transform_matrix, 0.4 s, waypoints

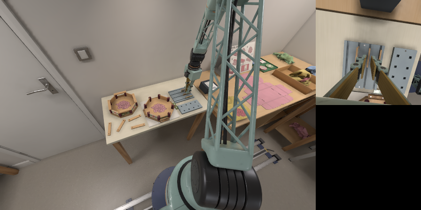R 676 -349 63, 0 0 -100, -100 0 0, 16. Camera 51 183 807, 59 -23 -78, -36 -93 0
matrix: 0.004 -1.000 -0.005 0.676 -1.000 -0.004 0.003 -0.349 -0.003 0.005 -1.000 0.063; gripper: 0.016

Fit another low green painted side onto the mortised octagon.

matrix: 0.004 -1.000 -0.002 0.676 -1.000 -0.004 -0.001 -0.349 0.001 0.002 -1.000 0.039
